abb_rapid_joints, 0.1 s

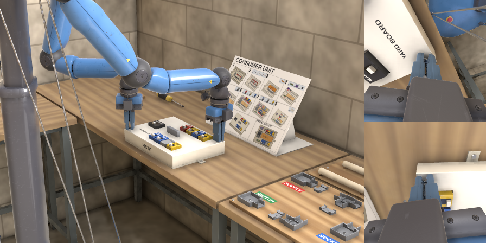R joints -21 30 56 0 -86 72, 573 -24 62, 0 0 -100, -78 -63 0, 8. L joints -27 -25 120 0 -95 -72, 258 127 62, 0 0 -100, -99 15 0, 8. Torso joints 775. Base. Camera 233 -1941 850, 10 93 -35, 99 -11 0
T_ROB_R: MoveAbsJ [-21.2,30.1,56.1,0.0,-86.1,72.3], vmax, fine, tool0;
T_ROB_R: g_MoveTo 7.6;
T_ROB_L: MoveAbsJ [-26.6,-25.3,120.2,0.0,-94.9,-72.2], vmax, fine, tool0;
T_ROB_L: g_MoveTo 7.6;
Set_torso [775.1];
Set_base [0.0,0.0,0.0];

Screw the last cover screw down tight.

T_ROB_R: MoveAbsJ [-21.2,30.0,56.3,0.0,-86.2,100.9], vmax, fine, tool0;
T_ROB_R: g_MoveTo 0.5;
T_ROB_L: MoveAbsJ [-26.9,-25.4,120.2,0.0,-94.8,-100.9], vmax, fine, tool0;
T_ROB_L: g_MoveTo 0.0;
Set_base [-0.1,0.0,0.0];
